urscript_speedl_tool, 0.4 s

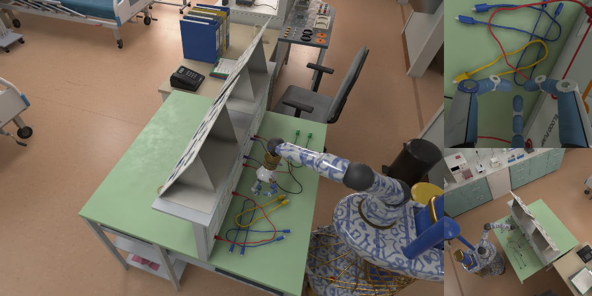R 171 1072 668, -18 94 -29, -92 -6 40, 22, tips 0 -19 132, 16 9 133, -17 10 132. Base. Camera 1185, 0 75 66, 100 0 0

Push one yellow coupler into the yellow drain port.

speedl(in_tool([-0.008, -0.056, -0.005, 0.33, 0.04, -0.98]), a=5)
rq_move(214)
set_thumb([0.000, 0.000, 0.000])
set_index([0.000, 0.000, 0.000])
set_middle([0.000, 0.000, 0.000])
set_base([0.000, 0.000, 0.000])
